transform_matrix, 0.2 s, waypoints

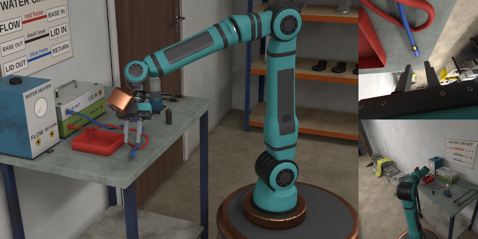R 570 344 61, 1 59 -81, -100 1 0, 28. Camera 280 1779 721, 9 -92 -38, -100 -8 -2
matrix: -0.005 -1.000 0.009 0.570 -0.809 0.009 0.588 0.344 -0.588 -0.004 -0.809 0.061; gripper: 0.028

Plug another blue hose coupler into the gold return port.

matrix: 0.002 -1.000 0.001 0.571 -0.736 0.000 0.677 0.345 -0.677 -0.002 -0.736 0.017
